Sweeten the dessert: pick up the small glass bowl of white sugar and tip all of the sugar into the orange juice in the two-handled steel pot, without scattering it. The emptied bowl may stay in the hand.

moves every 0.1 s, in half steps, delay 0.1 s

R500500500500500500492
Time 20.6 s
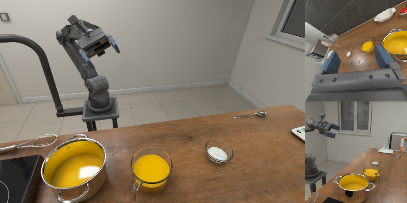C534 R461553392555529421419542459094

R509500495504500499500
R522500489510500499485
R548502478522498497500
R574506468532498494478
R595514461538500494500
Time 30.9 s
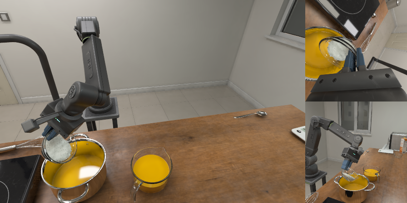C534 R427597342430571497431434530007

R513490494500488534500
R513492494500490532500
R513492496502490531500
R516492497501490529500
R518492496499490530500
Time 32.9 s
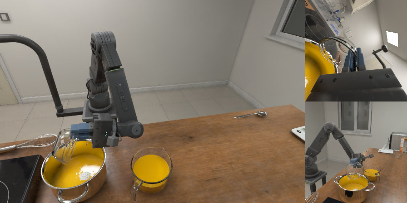C534 R444593342408478467513405529007

hold
hold
hold
R498496501496502495500
R494494502493504485500
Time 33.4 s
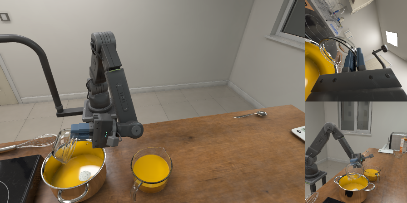C534 R443592342408479468512405530007

R491492505487508473500
R488490508483514461500
R489488512479516454500
R492490513478516450500
R495494512478516450500
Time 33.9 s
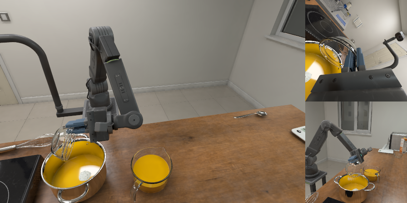C534 R441590344402509480483412545007

R497496511478518450500
R502498514476518451500
R507500515476518451500
R509504514478516450500
R513506513478516450500
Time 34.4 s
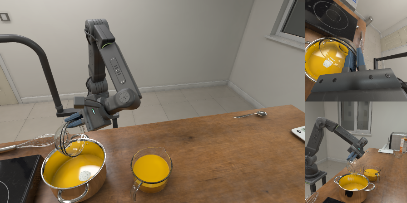C534 R442590348414549489456439566007

R517506513478518450500
R521508514477518449500
R526510515477516449500
R530510515476516451500
R534512514478518450500
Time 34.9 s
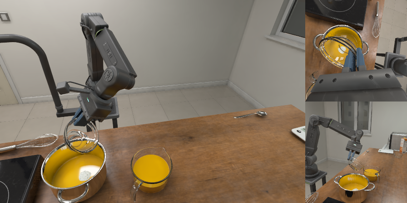C534 R448592351443581486448478583007

R538512513478518450500
R542512512478518450500
R546512512478516450500
R550514511477516449500
R554512510478516450500
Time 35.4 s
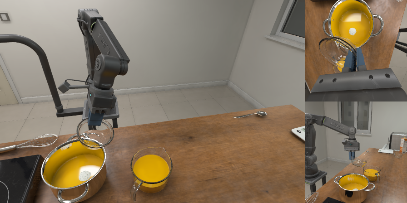C534 R459596355482595473462518590007

R552510511479516454500
R545508509481514462500
R533506506487508473500
R522504503493504483500
R509502501498502492500
